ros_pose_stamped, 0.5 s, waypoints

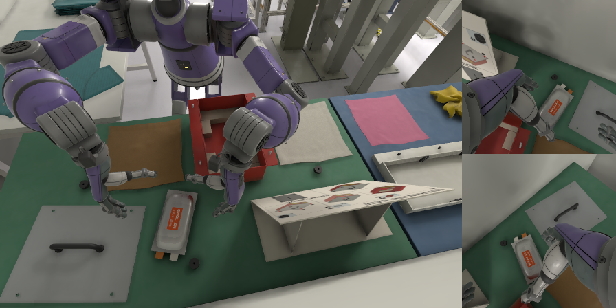R 613 4 205, -12 67 -73, 53 -58 -62, 96, tips 15 -22 117, 21 116 118, 4 116 119, -12 117 116. L 604 165 213, -4 -74 -67, -45 -59 67, 96, tips 15 12 123, 21 -106 124, 4 -106 125, -13 -107 122. Base. Camera 807 235 731, -54 -2 -84, -8 100 2
right_pose: {position: {x: 0.6131, y: 0.0041, z: 0.2053}, orientation: {x: -0.887, y: -0.280, z: -0.050, w: 0.363}}
right_gripper: {position: 0.0960}
right_thumb: {thumb_x: 0.0151, thumb_y: -0.0220, thumb_z: 0.1173}
right_index: {index_x: 0.0213, index_y: 0.1158, index_z: 0.1182}
right_middle: {middle_x: 0.0042, middle_y: 0.1162, middle_z: 0.1194}
right_ring: {ring_x: -0.0121, ring_y: 0.1167, ring_z: 0.1161}
left_pose: {position: {x: 0.6039, y: 0.1654, z: 0.2125}, orientation: {x: 0.888, y: -0.219, z: 0.075, w: 0.398}}
left_gripper: {position: 0.0960}
left_thumb: {thumb_x: 0.0151, thumb_y: 0.0120, thumb_z: 0.1231}
left_index: {index_x: 0.0211, index_y: -0.1057, index_z: 0.1242}
left_middle: {middle_x: 0.0040, middle_y: -0.1062, middle_z: 0.1253}
left_ring: {ring_x: -0.0125, ring_y: -0.1069, ring_z: 0.1215}
base: {forward: 0.0000, left: 0.0000, turn_left: 0.000}

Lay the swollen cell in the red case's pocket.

right_pose: {position: {x: 0.6121, y: -0.0044, z: 0.2058}, orientation: {x: -0.899, y: -0.076, z: -0.144, w: 0.406}}
right_thumb: {thumb_x: 0.0142, thumb_y: -0.0222, thumb_z: 0.1173}
right_index: {index_x: 0.0213, index_y: 0.1165, index_z: 0.1177}
right_middle: {middle_x: 0.0043, middle_y: 0.1169, middle_z: 0.1195}
right_ring: {ring_x: -0.0120, ring_y: 0.1164, ring_z: 0.1159}
left_pose: {position: {x: 0.6182, y: 0.1417, z: 0.2084}, orientation: {x: 0.881, y: -0.113, z: 0.126, w: 0.442}}
base: {forward: -0.0001, left: 0.0000, turn_left: 0.000}
